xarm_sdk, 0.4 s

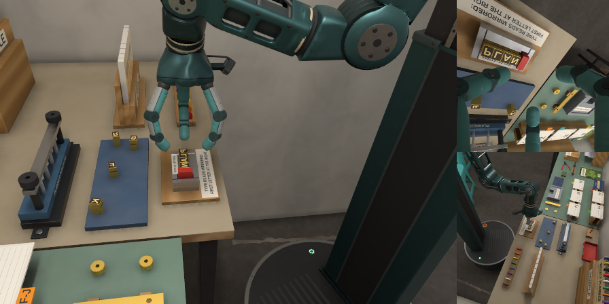R 399 -150 113, 15 33 -93, 31 88 36, 63, tips 0 -39 152, 35 20 153, -35 20 152. Base. Camera 591 314 487, -40 -67 -62, -88 48 6
arm.set_servo_cartesian([399.4, -150.3, 113.5, 158.6, 1.7, 159.9])
arm.set_gripper_position(361)
arm.move_thumb(0.0, -38.8, 152.1)
arm.move_index(34.5, 19.9, 152.6)
arm.move_middle(-34.8, 20.1, 152.4)
base.move(0.0, 0.0, 0.0)

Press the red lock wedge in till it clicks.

arm.set_servo_cartesian([400.1, -150.7, 140.9, 158.5, 1.5, 160.0])
arm.set_gripper_position(400)
arm.move_thumb(0.0, -43.7, 152.6)
arm.move_index(37.2, 21.7, 152.1)
arm.move_middle(-37.1, 21.3, 152.7)
base.move(0.2, 0.0, 0.0)
